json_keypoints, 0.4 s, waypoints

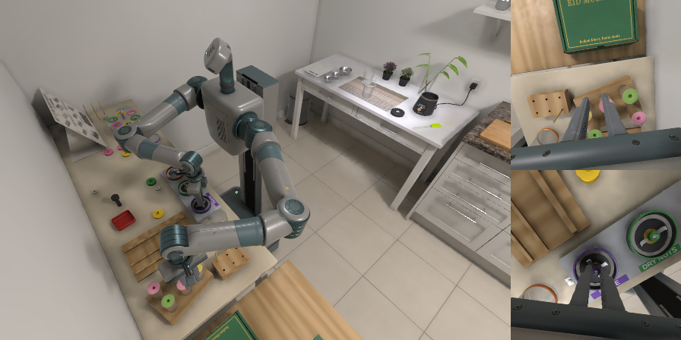R 359 174 53, 0 0 -100, -66 -75 0, 18. L 581 523 176, 0 -1 -100, 100 0 0, 27. Base. Camera 632 909 1048, -44 -53 -72, -78 63 0
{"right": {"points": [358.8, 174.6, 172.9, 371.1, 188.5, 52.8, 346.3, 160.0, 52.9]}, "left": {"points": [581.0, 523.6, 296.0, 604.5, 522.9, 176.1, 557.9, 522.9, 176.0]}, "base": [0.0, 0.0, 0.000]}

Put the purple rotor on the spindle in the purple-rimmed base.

{"right": {"points": [359.2, 173.4, 171.4, 365.9, 180.7, 51.4, 352.5, 165.4, 51.5]}, "left": {"points": [581.1, 523.5, 296.0, 604.7, 523.0, 176.1, 558.0, 523.0, 176.0]}, "base": [-0.1, -0.2, 0.000]}
